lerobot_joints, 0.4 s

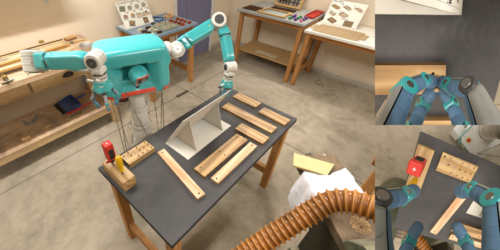R joints 108 61 -79 98 -65 95 151, 438 -199 414, 0 0 -100, 0 100 0, 58, tips 0 -36 123, 35 0 123, 0 35 123, -35 0 123. L joints 29 120 -74 119 -74 41 -109, 212 558 136, -1 -7 -100, -35 -93 7, 2, tips 0 7 122, 8 0 123, 0 -9 123, -8 0 123. Torso joints 496. Base. Camera 1374 -197 1033, -70 29 -65, 38 93 1
{"right_j1.pos": 107.9, "right_j2.pos": 60.7, "right_j3.pos": -79.4, "right_j4.pos": 98.3, "right_j5.pos": -64.7, "right_j6.pos": 95.1, "right_j7.pos": 151.0, "right_grip.pos": 46, "right_thumb_x.pos": 0.0, "right_thumb_y.pos": -35.7, "right_thumb_z.pos": 123.0, "right_index_x.pos": 35.2, "right_index_y.pos": 0.0, "right_index_z.pos": 123.1, "right_middle_x.pos": 0.0, "right_middle_y.pos": 35.2, "right_middle_z.pos": 123.1, "right_ring_x.pos": -35.2, "right_ring_y.pos": 0.0, "right_ring_z.pos": 123.1, "left_j1.pos": 28.9, "left_j2.pos": 119.7, "left_j3.pos": -74.4, "left_j4.pos": 119.3, "left_j5.pos": -73.6, "left_j6.pos": 40.7, "left_j7.pos": -108.5, "left_grip.pos": 2, "left_thumb_x.pos": 0.0, "left_thumb_y.pos": 6.9, "left_thumb_z.pos": 122.1, "left_index_x.pos": 7.6, "left_index_y.pos": 0.0, "left_index_z.pos": 122.8, "left_middle_x.pos": 0.0, "left_middle_y.pos": -8.8, "left_middle_z.pos": 123.1, "left_ring_x.pos": -7.8, "left_ring_y.pos": 0.0, "left_ring_z.pos": 123.1, "t1.pos": 496.3, "forward.pos": 0.0, "left.pos": 0.0, "turn_left.pos": 0.0}

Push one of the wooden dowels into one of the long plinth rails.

{"right_j1.pos": 107.9, "right_j2.pos": 60.7, "right_j3.pos": -79.4, "right_j4.pos": 98.3, "right_j5.pos": -64.7, "right_j6.pos": 95.1, "right_j7.pos": 151.0, "right_grip.pos": 46, "right_thumb_x.pos": 0.0, "right_thumb_y.pos": -35.9, "right_thumb_z.pos": 123.1, "right_index_x.pos": 35.7, "right_index_y.pos": 0.0, "right_index_z.pos": 122.9, "right_middle_x.pos": 0.0, "right_middle_y.pos": 35.7, "right_middle_z.pos": 122.9, "right_ring_x.pos": -35.7, "right_ring_y.pos": 0.0, "right_ring_z.pos": 122.9, "left_j1.pos": 23.4, "left_j2.pos": 110.8, "left_j3.pos": -78.1, "left_j4.pos": 110.5, "left_j5.pos": -83.7, "left_j6.pos": 33.0, "left_j7.pos": -106.4, "left_grip.pos": 0, "left_thumb_x.pos": -1.0, "left_thumb_y.pos": -3.1, "left_thumb_z.pos": 116.1, "left_index_x.pos": -10.4, "left_index_y.pos": -2.0, "left_index_z.pos": 111.7, "left_middle_x.pos": -2.0, "left_middle_y.pos": 12.2, "left_middle_z.pos": 109.1, "left_ring_x.pos": 12.1, "left_ring_y.pos": -2.0, "left_ring_z.pos": 110.1, "t1.pos": 496.3, "forward.pos": 0.3, "left.pos": 0.0, "turn_left.pos": 0.0}
